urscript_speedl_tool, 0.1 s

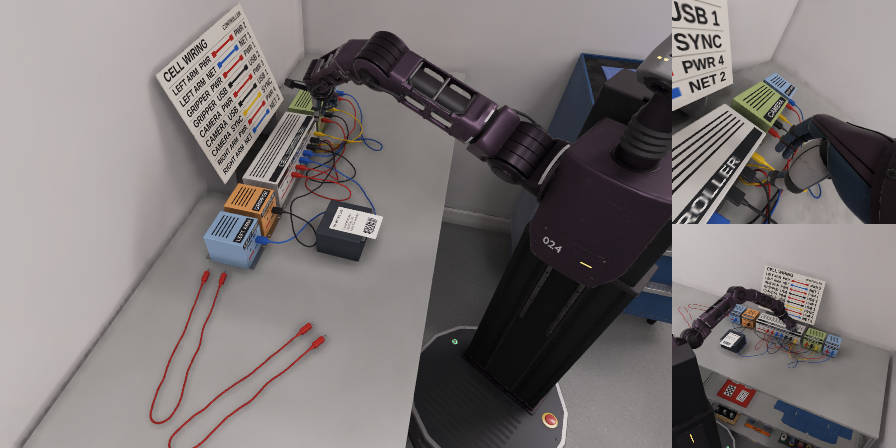R -51 691 1073, -13 99 3, 27 1 96, 24, tips 12 21 105, 20 57 106, 5 57 106, -8 34 55, -18 33 50. Base. Camera 831, 0 73 68, 100 0 0

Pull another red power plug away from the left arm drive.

speedl(in_tool([0.005, 0.017, 0.005, 0.00, 0.00, 0.00]), a=5)
rq_move(180)
set_thumb([0.000, 0.000, 0.000])
set_index([0.000, 0.000, 0.000])
set_middle([0.000, 0.000, 0.000])
set_ring([0.000, 0.000, 0.000])
set_little([0.000, 0.000, 0.000])
set_base([0.037, 0.023, 0.00])
